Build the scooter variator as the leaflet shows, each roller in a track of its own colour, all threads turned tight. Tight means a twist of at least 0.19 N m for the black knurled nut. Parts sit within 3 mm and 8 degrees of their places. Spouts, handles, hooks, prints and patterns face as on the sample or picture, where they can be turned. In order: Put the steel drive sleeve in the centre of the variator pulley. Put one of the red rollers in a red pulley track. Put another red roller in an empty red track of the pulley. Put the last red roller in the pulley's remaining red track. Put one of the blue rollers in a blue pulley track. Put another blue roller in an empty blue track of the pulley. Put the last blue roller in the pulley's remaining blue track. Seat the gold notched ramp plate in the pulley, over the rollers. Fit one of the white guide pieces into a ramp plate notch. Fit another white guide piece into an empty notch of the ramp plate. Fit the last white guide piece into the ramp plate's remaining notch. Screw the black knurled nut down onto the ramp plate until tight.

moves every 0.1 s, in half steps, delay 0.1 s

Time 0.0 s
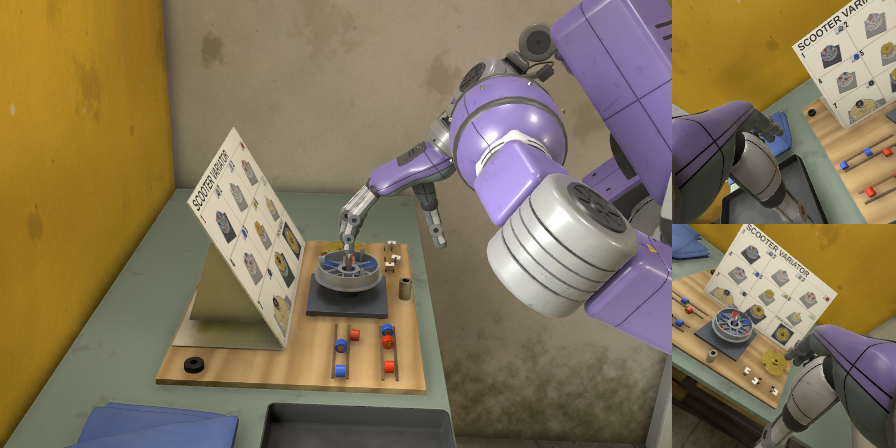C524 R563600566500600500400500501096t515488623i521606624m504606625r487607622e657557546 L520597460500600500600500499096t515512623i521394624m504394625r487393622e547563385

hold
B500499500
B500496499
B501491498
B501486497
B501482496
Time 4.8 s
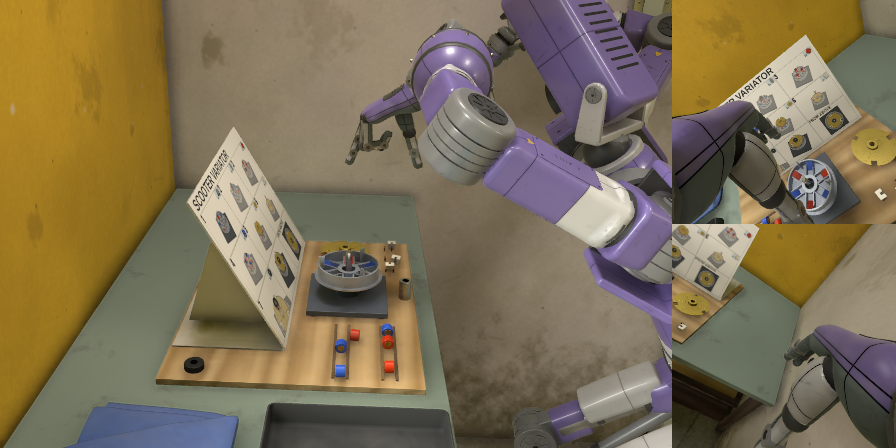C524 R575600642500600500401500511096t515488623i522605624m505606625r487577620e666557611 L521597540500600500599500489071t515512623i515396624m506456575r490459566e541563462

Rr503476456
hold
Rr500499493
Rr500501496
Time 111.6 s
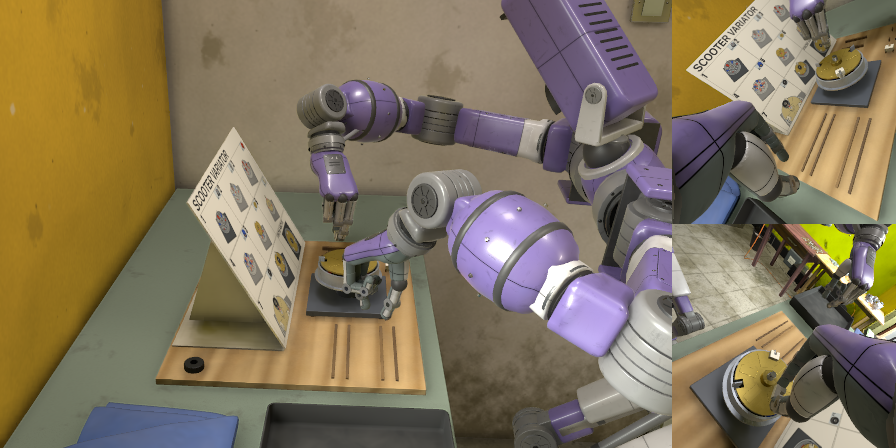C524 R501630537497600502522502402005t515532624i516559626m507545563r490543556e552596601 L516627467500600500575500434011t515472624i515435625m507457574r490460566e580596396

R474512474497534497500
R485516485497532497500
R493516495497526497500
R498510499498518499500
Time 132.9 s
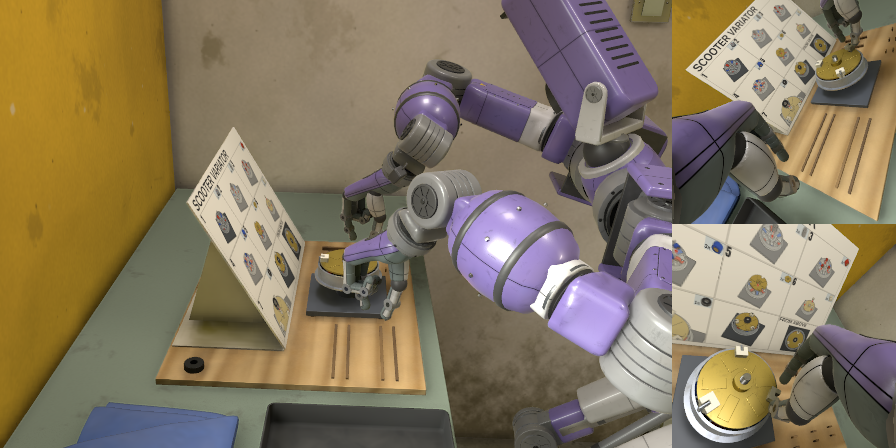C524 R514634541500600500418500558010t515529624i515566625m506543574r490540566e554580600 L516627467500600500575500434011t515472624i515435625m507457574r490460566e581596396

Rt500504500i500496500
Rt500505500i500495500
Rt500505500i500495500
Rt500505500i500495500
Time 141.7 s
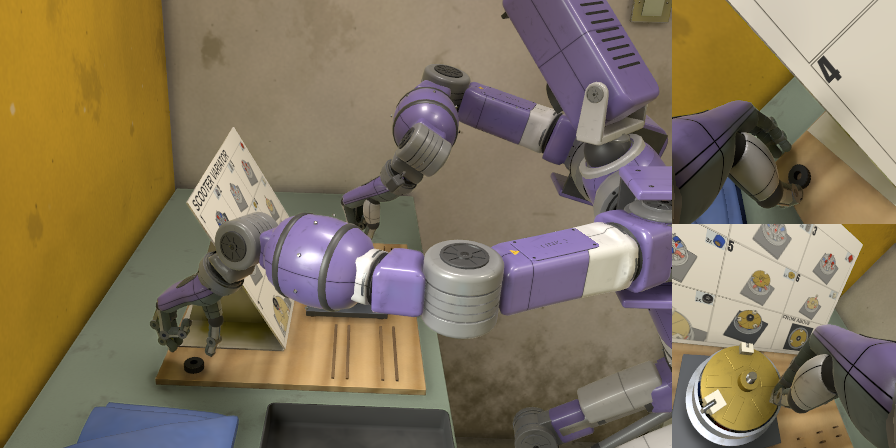C524 R513638541499600500419499559000t514540625i519549625m506544569r490541561e553582599 L448651477500600500595500470042t515482624i523425625m507425625r490460566e538603437

R502534501i500488495m500500497r500501497
R502534501m500500497
R503534503t504514495m500500497r500501498
Rr500501498
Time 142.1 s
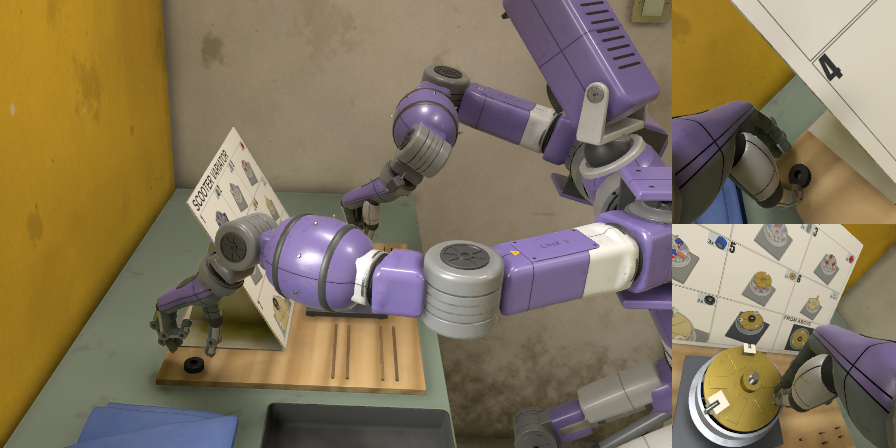C524 R513638540498600500419499559000t512540625i517548625m506544565r490542558e553582599 L448651477500600500595500470042t515482624i523425625m507425625r490460566e538603437

Rm500501498
R503532503r500501499
R503522503r500501499
R503508503m500501499e502494501
R503496503
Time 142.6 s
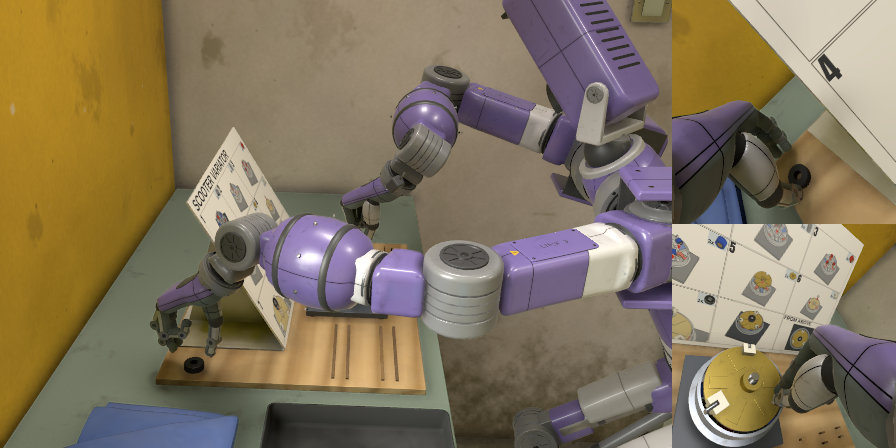C524 R513638541499600500419500558000t512540625i517549625m506545563r490543556e553581599 L448651477500600500595500470042t515482624i523425625m507425625r490460566e538603437

R503482503
R502470505t503508498i501496499m500499502r500499502
R504468506m500499504r500498503
R503482503t503509498i501493498m500499505r500498504
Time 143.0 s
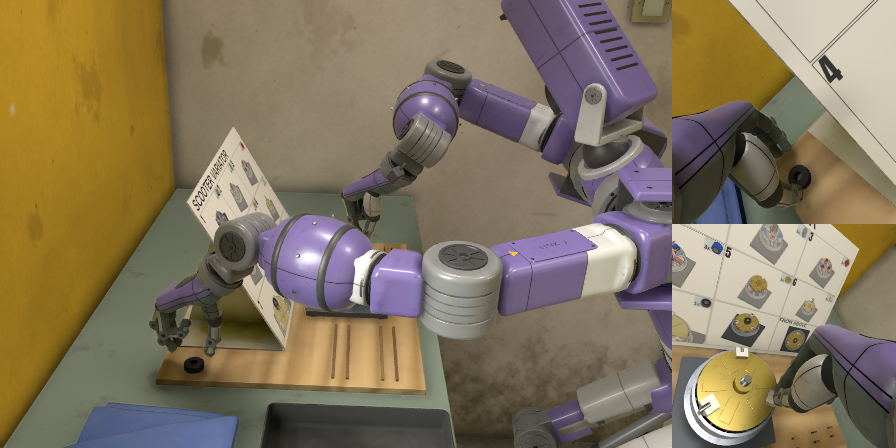C524 R514633542500600500419500558000t513541625i517551625m506544564r490542557e554579599 L448651477500600500595500470042t515482624i523425625m507425625r490460566e538603437

Rt503512496i502490496m500500502r500500502
R500500500t502511497i501490497m500500499r500501500
Rt502503499i500501500m500500501r500500501
Rm500499504r500499503
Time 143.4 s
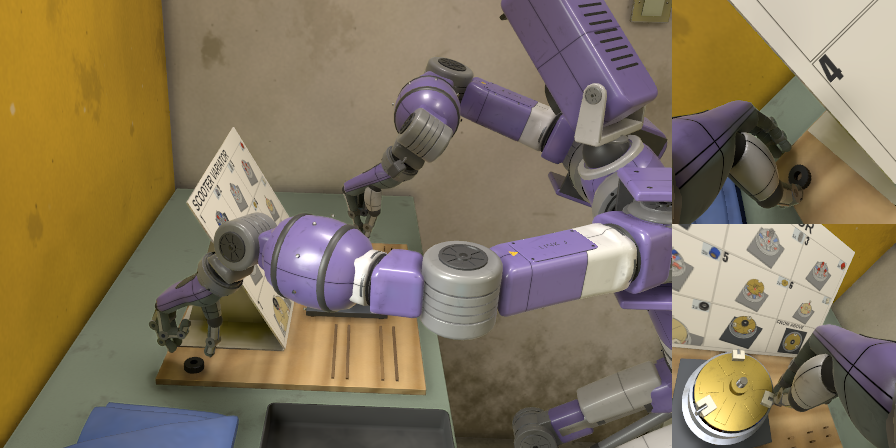C524 R514632542500600500419500558000t513541625i517551625m506544566r490542559e555578599 L448651477500600500595500470042t515482624i523425625m507425625r490460566e538603437

Rt502506498i501497499m500499505r500499504
Rt502506498i501495498m500500503
R500506500t501503499i500497499m500500502
R503512499t501499500i499501500m500500502r500499502
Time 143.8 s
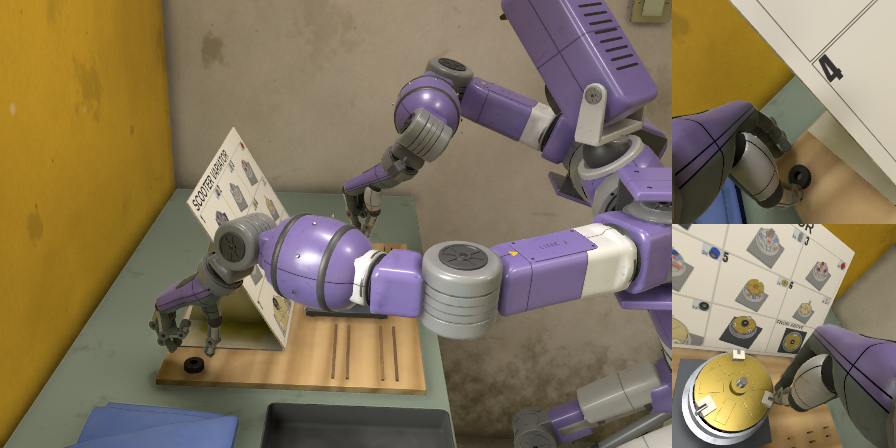C524 R514632542500600500419500558000t513541624i517552626m506544571r490541563e554579599 L448651477500600500595500470042t515482624i523425625m507425625r490460566e538603437

R503516499t501496500i499504500m500500503r500499503
R500514500i500504500m500500503
R500508500i500503500
hold
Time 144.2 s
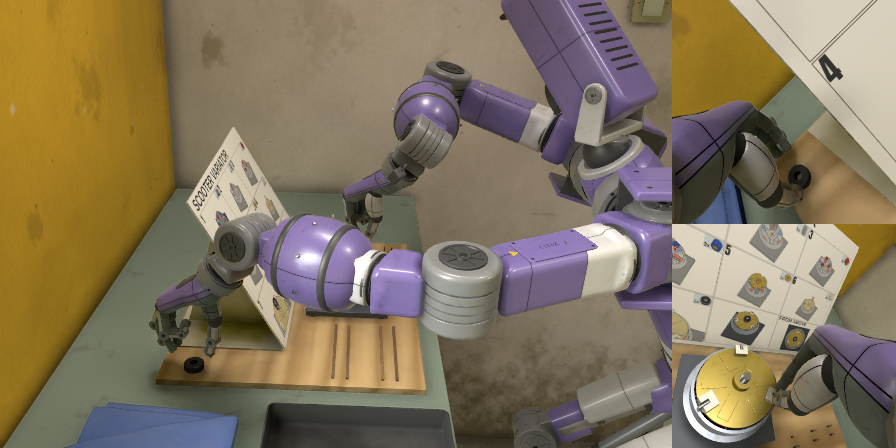C524 R514635542500600500419500558000t514538624i517556626m506543574r490540566e554580599 L448651477500600500595500470042t515482624i523425625m507425625r490460566e538603437

Rt501500500
hold
R497502501
R497506501
R500512500
R500516500
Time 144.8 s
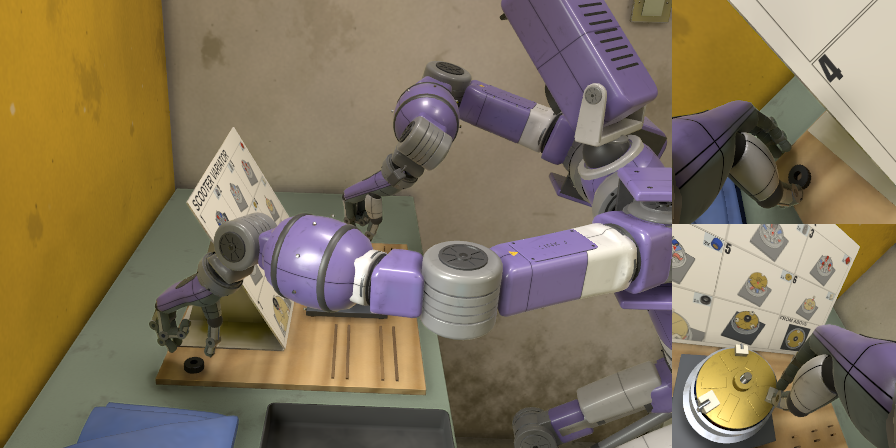C524 R514636542500600500419500558000t515538624i516556626m506543574r490540566e554581599 L448651477500600500595500470042t515482624i523425625m507425625r490460566e538603437

R500516500
R500516500
R500516500500500500500
R500522500i499500500
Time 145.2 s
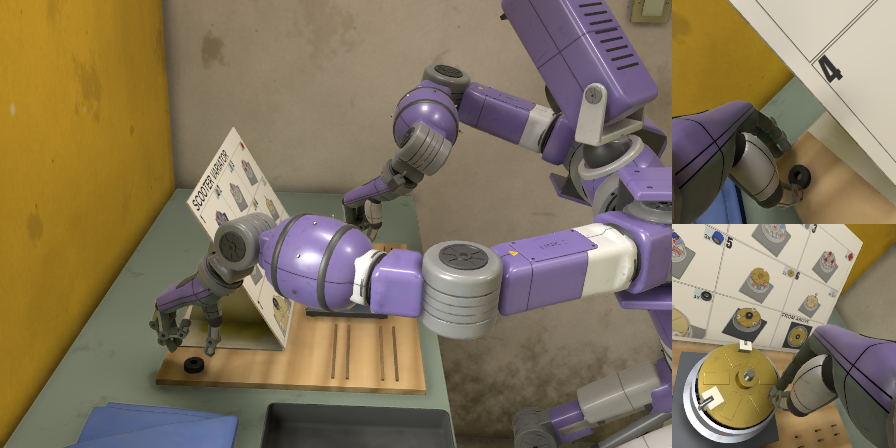C524 R514638542499600500419499559000t515538624i516556625m506543574r490540566e554582599 L448651477500600500595500470042t515482624i523425625m507425625r490460566e538603437

R500526500
R502530501
R502532501e498506499
hold
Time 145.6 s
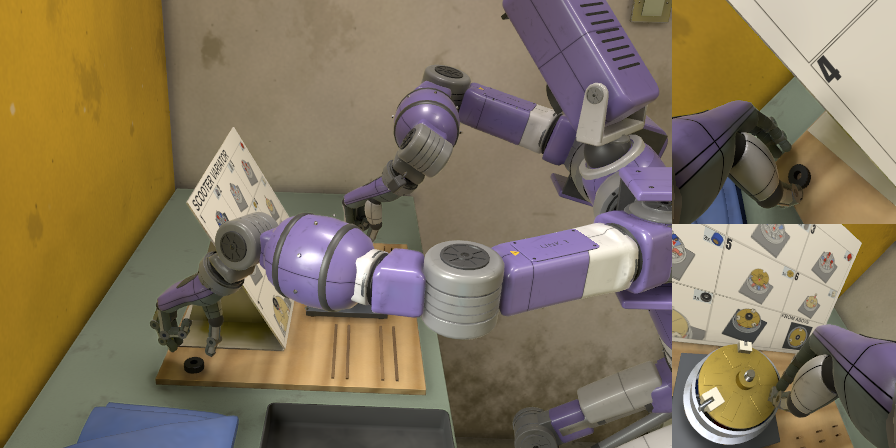C524 R514638542498600500419499559000t514538624i516555625m506543574r490540566e554582600 L449651477500600500595500470042t515482624i523425625m507425625r490460566e538603437

Ri499502501
R502532501
Rt502499501
Ri499503501
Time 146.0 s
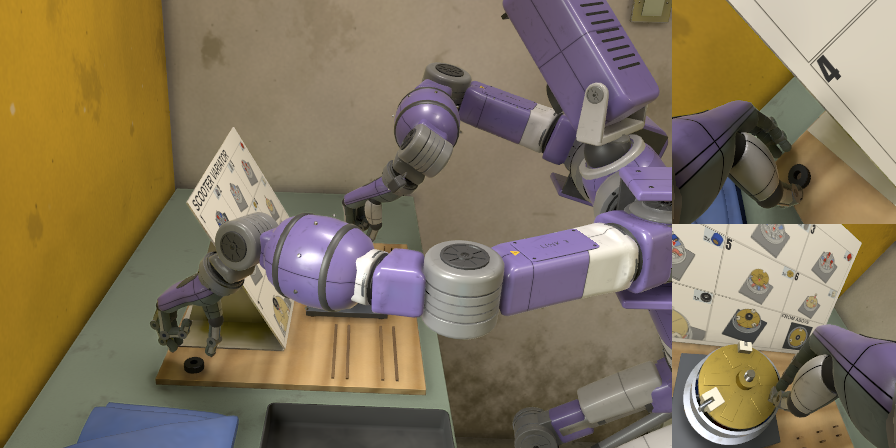C524 R514638542498600500419499559000t514539624i516554625m506543574r490540566e554581599 L448651477500600500595500470042t515482624i523425625m507425625r490460566e538603437

R502534501t502498501i499504501
R502538501
R502540501t502497501i499504501
R500542500i499504501
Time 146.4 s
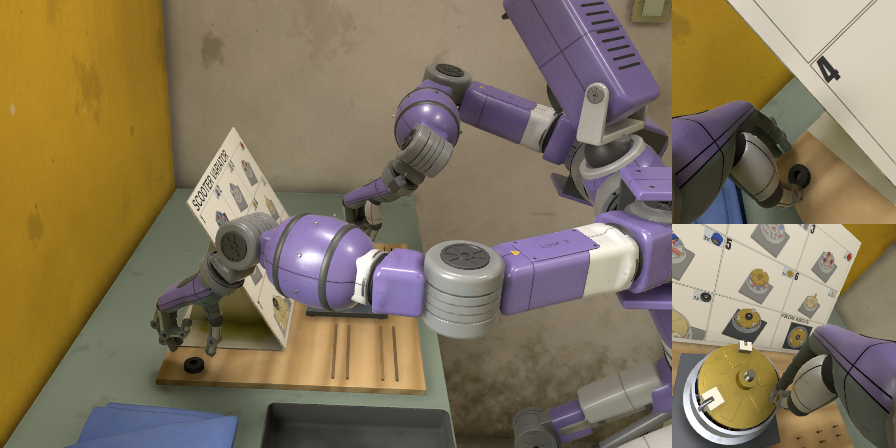C524 R514638542498600500419498559000t514539624i516554625m506543574r490540566e554582600 L449650477500600500595500470042t515482624i523425625m507425625r490460566e538603437

R501542498t503496501i499505501
R496502500500500500500
Ri499506502
Rt502496501i499504501
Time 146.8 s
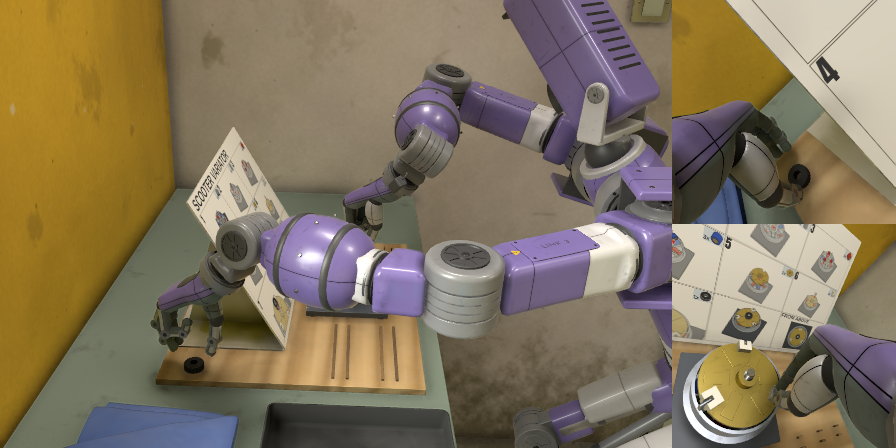C524 R513638542498600500419498559000t516537624i516558626m506543574r490540566e554582600 L448651477500600500595500470042t515482624i523425625m507425625r490460566e538603437

Rt502498501i500498500
Rt502498501
Rt501494501i500500499
R500496500t501488500i499507499
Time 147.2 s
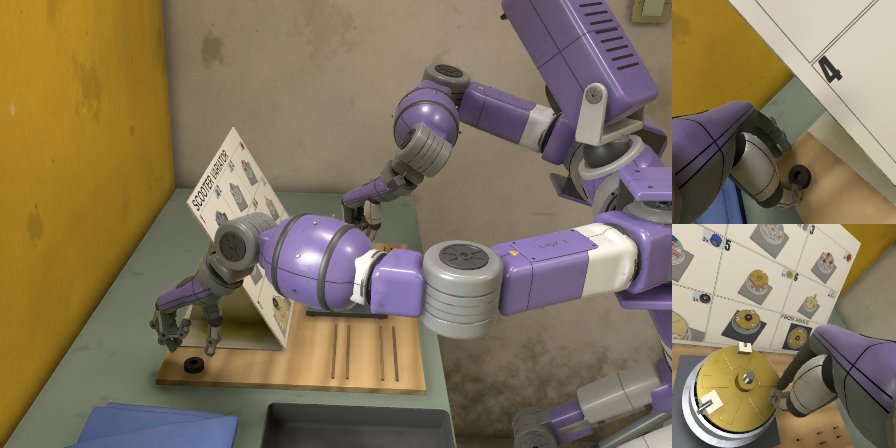C524 R513638542498600500419498559000t516537625i516557626m506543574r490540566e554582600 L448651477500600500595500470042t515482624i523425625m507425625r490460566e538603437

R500486500t501485500i499509499
R500472500501500498500t500486500
R500466500501500494500t499496500
R500476500t499502500
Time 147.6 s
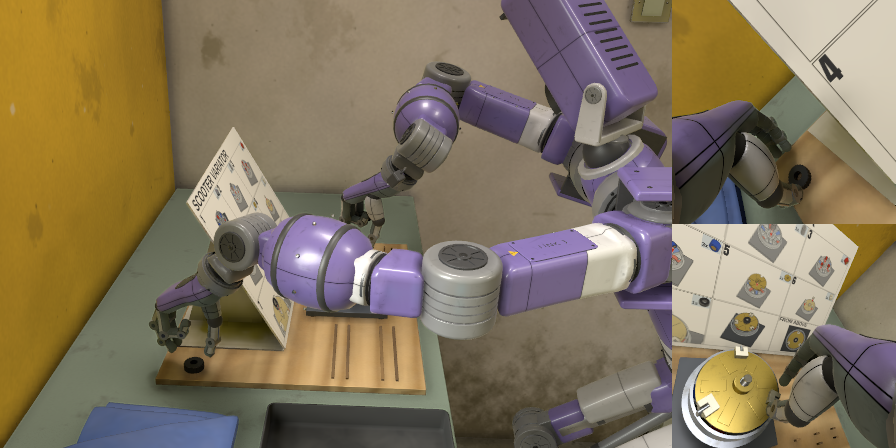C524 R513634542499600500419499559017t516522625i515565625m506543575r490540566e554579600 L448651477500600500595500470042t515482624i523425625m507425625r490460566e538603437

Rt499505500
R500500500
hold
R500500500500498500500t499500500i500501501
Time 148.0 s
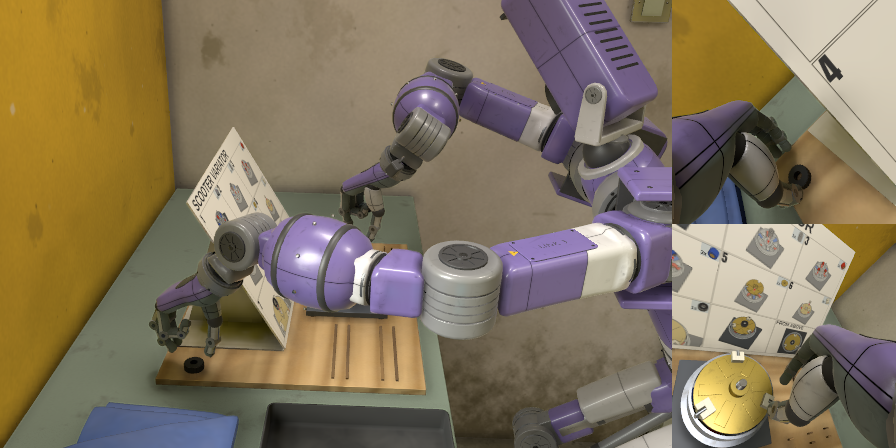C524 R513632542501600500419501559013t515527625i515566625m506543575r490540566e554579599 L448651477500600500595500470042t515482624i523425625m507425625r490460566e538603437

R502498510500490500500 L502500501
R506496522500482500500i500501500
R511492535500474500500e535496552 L503500499
R515490546499466502500e550496567
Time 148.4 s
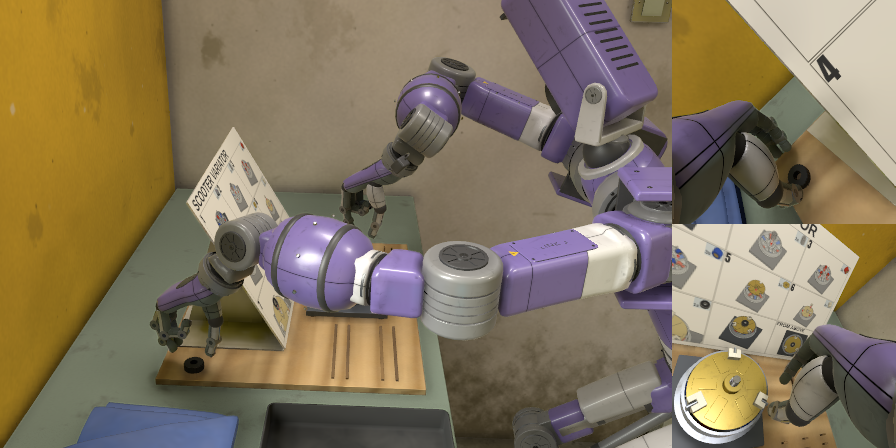C524 R515631546501600500412500548014t515526625i515567625m506543575r490540566e559579606 L448651477500600500595500470042t515482624i523425625m507425625r490460566e538603436

R519486558499464502500
R523484568500464500500
R524486571500464500500
R524486571500464500500
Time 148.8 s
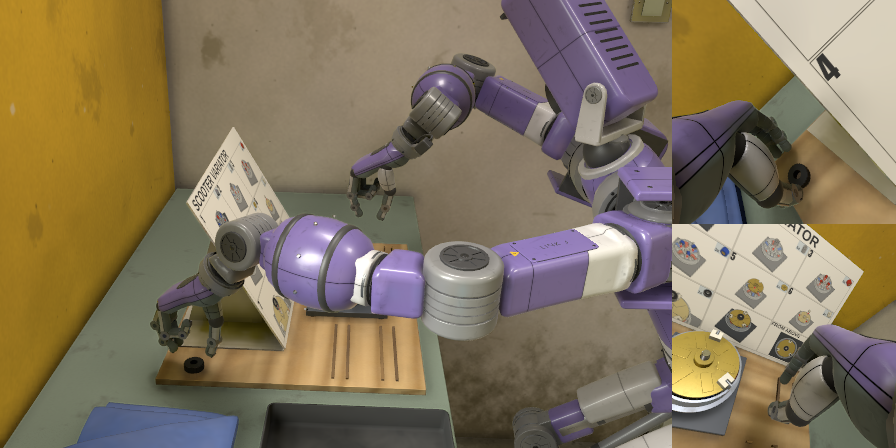C524 R519628560500600500403500522014t515526625i515567625m506543575r490540566e575581624 L449651477500600500595500470042t515482624i523425625m507425625r490460566e539603436

R523486573500464500500
R524488571500464500500
R523490573500464500500
R523492573501464498500
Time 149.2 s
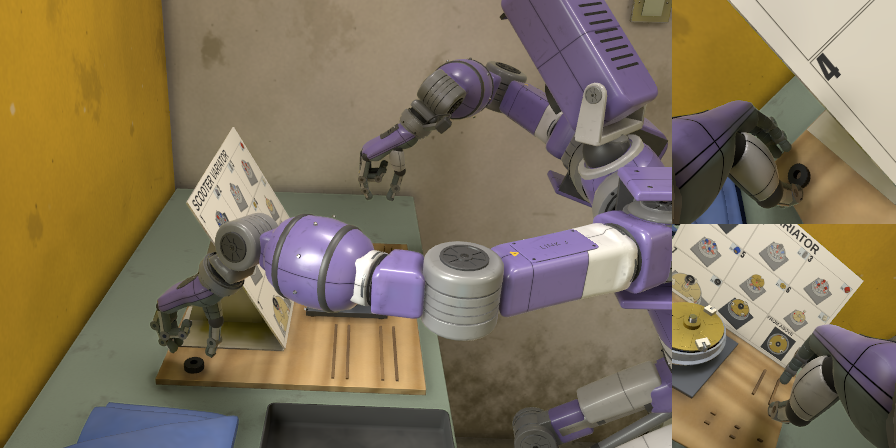C524 R525625578499600500400499492014t515526625i515567625m506543575r490540566e595588637 L449651477500600500595500470042t515482624i523425625m507425625r490460566e539603436

R522496570501464498500
R522500566500464500500
R517504557500464500500
R512510542502464501500
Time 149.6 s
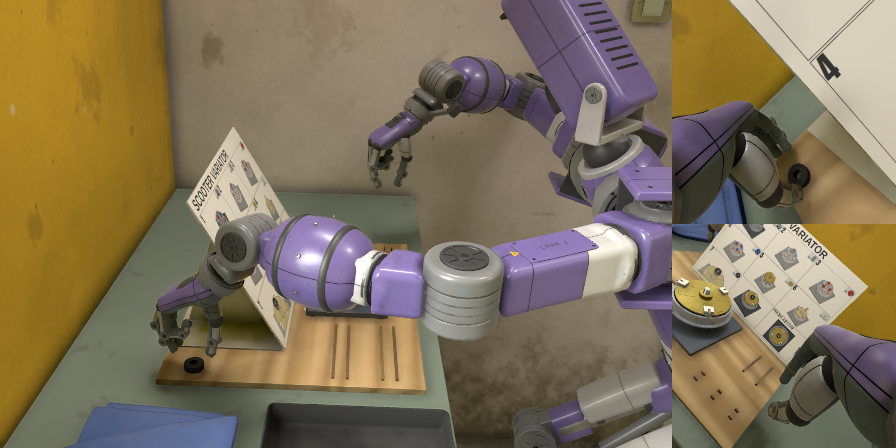C524 R529625590500600499405499468014t515526625i515567625m506543575r490540566e611594641 L449651477500600500595500470042t515482624i523425625m507425625r490460566e539603436

R508514527502470501500
R503512512500478500500
R500508504500488500500
R500504500500496500500
